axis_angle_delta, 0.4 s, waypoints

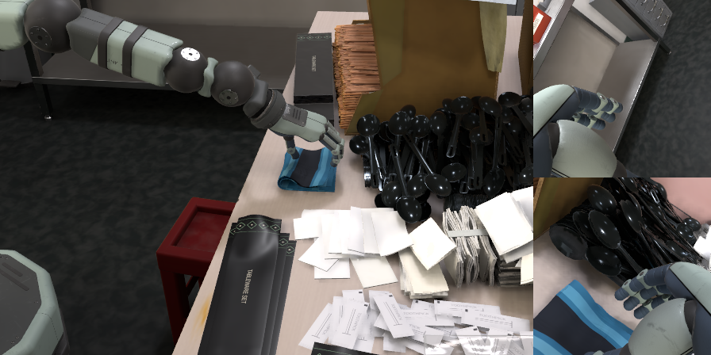R 393 -825 36, 28 2 -96, 45 -88 12, 55, tips 13 5 104, 18 73 105, 3 73 105, -10 73 102. L 552 -15 171, 0 0 -100, -100 0 0, 81, tips 13 10 103, 18 -89 104, 3 -89 105, -11 -90 102. Camera -459 -1480 725, 61 55 -56, 63 -77 -7

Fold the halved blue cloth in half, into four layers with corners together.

right position: 0.0 0.0 0.2; gripper: 5.5; thumb: 0.0 0.0 0.0; index: 0.0 0.0 0.0; middle: 0.0 0.0 0.0; ring: 0.0 0.0 0.0
left position: 0.0 0.0 0.0; rotation: -0.67 -0.74 0.02 0.1
